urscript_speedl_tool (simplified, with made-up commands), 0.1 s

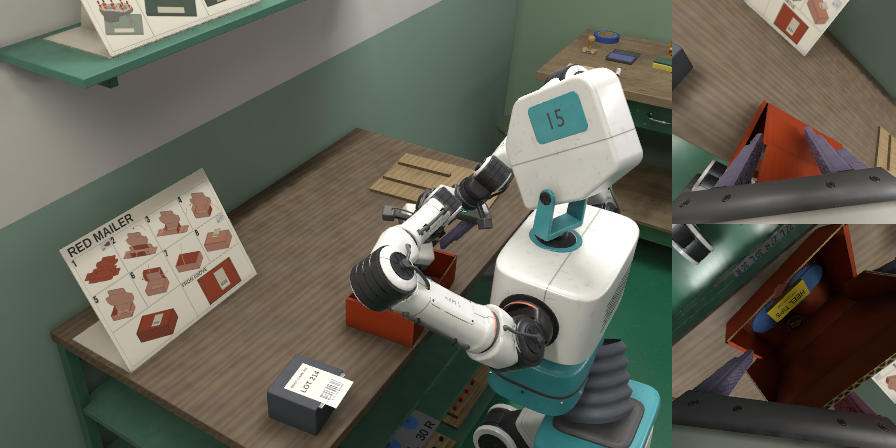R 204 959 1407, -48 82 30, -87 -42 -24, 111. L 111 947 1273, -35 85 39, -8 -44 89, 74. Base. Camera 1106, 0 55 84, 100 0 0

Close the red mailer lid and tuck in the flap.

right: speedl(in_tool([0.000, 0.000, 0.000, 0.00, 0.00, 0.00]), a=5)
right: rq_move(36)
left: speedl(in_tool([0.000, 0.000, 0.000, 0.00, 0.00, 0.00]), a=5)
left: rq_move(107)
set_base([0.000, 0.000, 0.00])
